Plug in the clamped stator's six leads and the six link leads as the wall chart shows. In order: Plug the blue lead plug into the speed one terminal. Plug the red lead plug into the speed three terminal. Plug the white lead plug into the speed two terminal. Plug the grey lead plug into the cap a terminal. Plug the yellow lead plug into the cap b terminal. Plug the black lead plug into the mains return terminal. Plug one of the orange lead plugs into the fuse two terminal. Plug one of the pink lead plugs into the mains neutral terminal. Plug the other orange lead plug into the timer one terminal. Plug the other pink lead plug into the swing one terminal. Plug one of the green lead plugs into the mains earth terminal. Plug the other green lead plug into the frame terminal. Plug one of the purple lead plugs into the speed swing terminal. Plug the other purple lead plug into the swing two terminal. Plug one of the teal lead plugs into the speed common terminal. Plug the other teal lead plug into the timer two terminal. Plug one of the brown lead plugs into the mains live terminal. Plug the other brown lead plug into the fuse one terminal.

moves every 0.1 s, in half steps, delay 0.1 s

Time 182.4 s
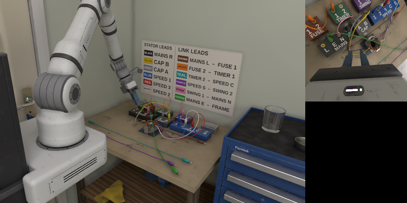C521 R490620557544589494537475411023e451494505

R520498429474476514500
R521500428474476514500
R521500428473476513500
R523500429473476513500
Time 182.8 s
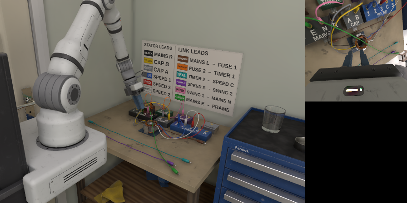C521 R495620541537591484555464425023e456490500

R521500431474476514500
R523502429474476514500
R523502429473474513500
R523502429473474513500
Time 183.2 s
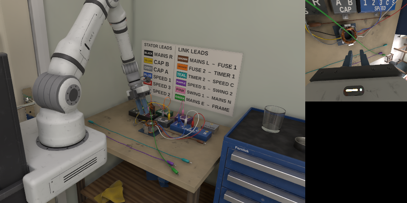C521 R500620524532591472573458447023e461489496

R523502429474476514500
R523504429474476514500
R523504429473476513500
R524506431473476513500
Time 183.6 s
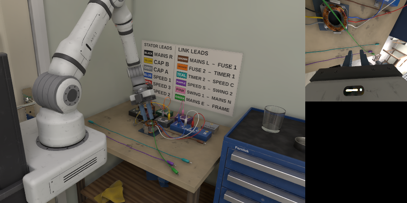C521 R505621509529587460586458470023e466489494

R524506431474476514500
R524508431474476514500
R526508432473476513500
R526510432473476513500
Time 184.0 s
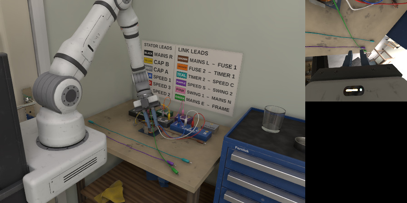C521 R510623494529581450593464494023e472491492

R526512432476474513500
R526512432476474513500
R524516434474476514500
R526520438473476513500
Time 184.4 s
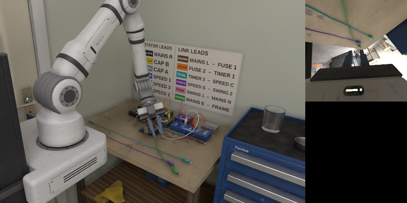C521 R516625480531574440595474517023e478494491

R524524439473476513500
R521526448476474513500
R516528462476476513500
R511524477477478511500
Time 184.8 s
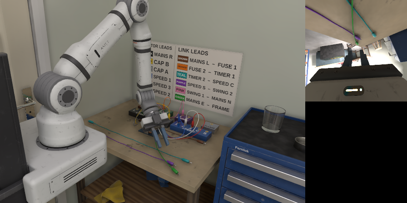C521 R521630467536565433592489538023e487501492

R507518487483484508500
R504510493490490504500
hold
R500500500500500500500
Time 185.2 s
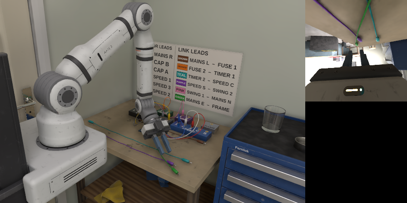C521 R523634463540559430587500550023e490508496

hold
hold
R510504484500498500500
R520510466500496500500
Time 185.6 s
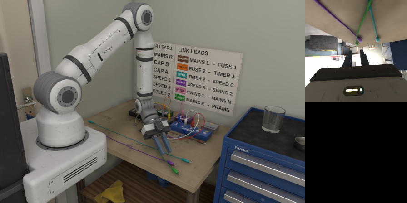C521 R523634463541559430586500550023e490508496

R530522451501494499500
R533530448501494499500
R527536459500494500500
R517538475500494500500
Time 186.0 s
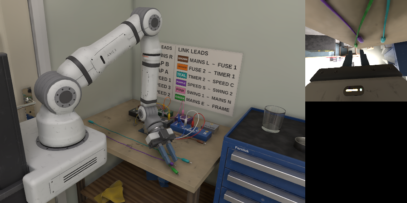C521 R529640453543559432584500554023e498512491

R507530487
R503518497
R500508500
hold
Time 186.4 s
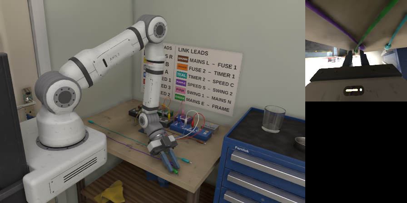C521 R531645451545559433583500555023e503518490

R500500500
R500500500500500500477
hold
hold
hold
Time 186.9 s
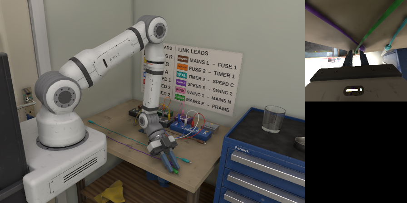C521 R531645451545559433583500555017e504518490

hold
hold
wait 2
R500488500
R501474501501500501500
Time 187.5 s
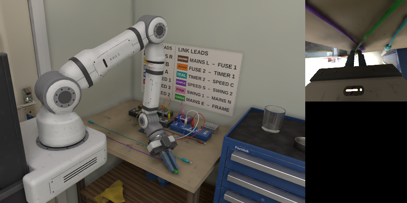C521 R531645451545559433583500555011e504518490

R504454507507502501500
R508436514513504504500
R515424527521508507500
R525420540528510511500
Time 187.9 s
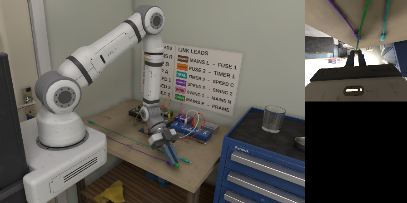C521 R532636452543563435584498554011e499507485

R534426554531510511500
R542436565532510510500
R546446575534510511500
R549454578534508511500
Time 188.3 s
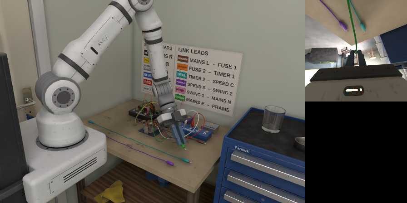C521 R539621463534579448588493547011e489489473

R552462581534508511500
R553470585534510511500
R556476588534510511500
R556482588534510511500
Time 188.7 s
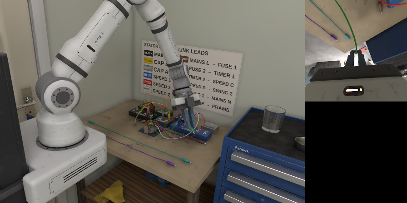C521 R548613478525590465591490540011e487486469

R555488589534510511500
R556492591534510511500
R556498591534510511500
R556504591535510513500
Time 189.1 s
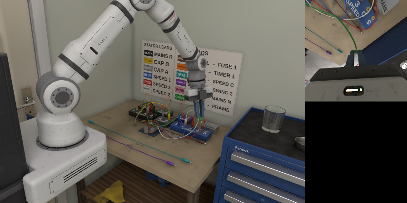C521 R562609500514598490595490530011e493491470

R556510591537510511500
R556514591535510510500
R556522588534510511500
R555530586534510511500
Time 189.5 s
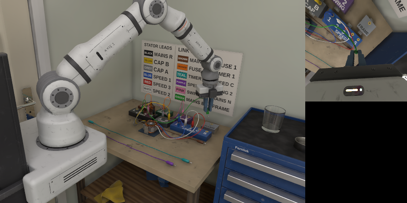C521 R573609517507599511597491522011e502502473

R551542582534510511500
R545550574534510511500
R532554555534512511500
R520552537534512511500
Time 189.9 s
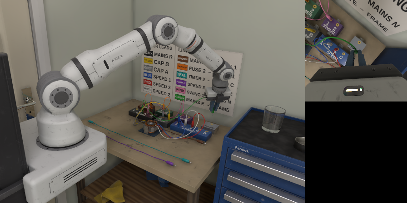C521 R586617537500593538599495512011e513520477

R507540518527508510500
R500526508517506506500
R497512503508504503500
hold
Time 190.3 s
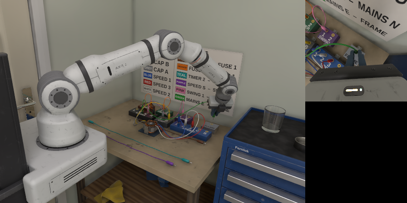C521 R589625543497583555600500506011e518530476

hold
R499502499
hold
hold
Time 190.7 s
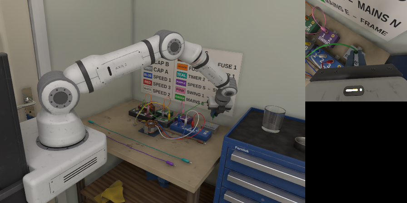C521 R588626542497583556600500505011e518530475

R500512500499498499500
R501526501497496497500
R501526504
R501518504
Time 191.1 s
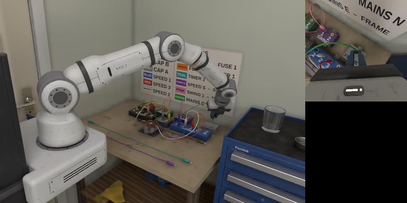C521 R588628542497583555600500506011e519532476

R499512504
R499510507
R500508508
R499508507
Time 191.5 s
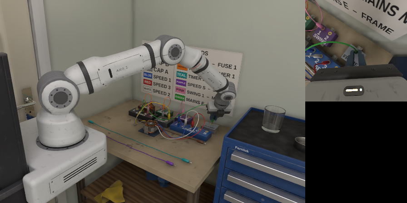C521 R588632543497584555600499507011e519535477

R499508504
R500510500
R500518500
R500526500
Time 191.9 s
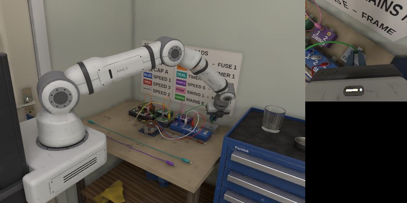C521 R588633545497584555600499507011e519536477

R500532500
R499534499
R499534499
hold
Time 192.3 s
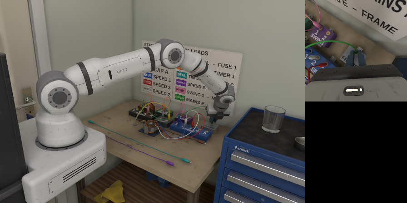C521 R588635545497583556600499507011e520538477

R500516500
R500506500
R500502500
R500498500
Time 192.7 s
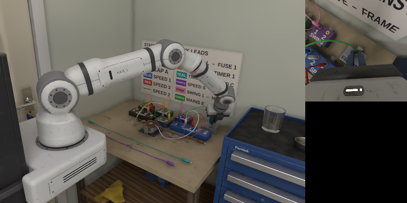C521 R588636545497583556600499507011e520538477

hold
hold
R500498500500500500512
hold
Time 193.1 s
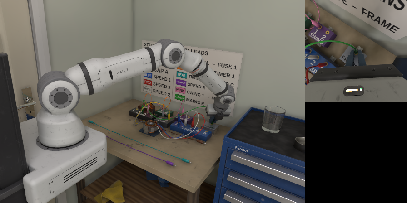C521 R588636545497583555600500507011e520538478

hold
hold
R499492493
R500478483
